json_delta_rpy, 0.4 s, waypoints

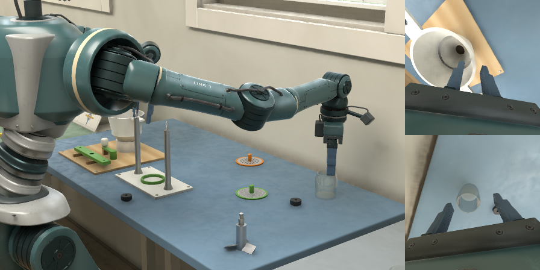R 589 -436 92, 0 1 -100, -86 -51 0, 80. L 549 213 114, -7 14 -99, 48 -86 -16, 32. Base. Camera -858 -1261 658, 72 63 -28, 65 -76 -1

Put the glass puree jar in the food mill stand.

{"right": {"position": {"x": 1.7, "y": 5.6, "z": -51.0}, "rotation": {"roll": 0.0, "pitch": 0.1, "yaw": -0.1}}, "left": {"position": {"x": -0.2, "y": -0.2, "z": 0.4}}, "base": {"forward": -0.1, "left": 0.0, "turn_left": 0.0}}
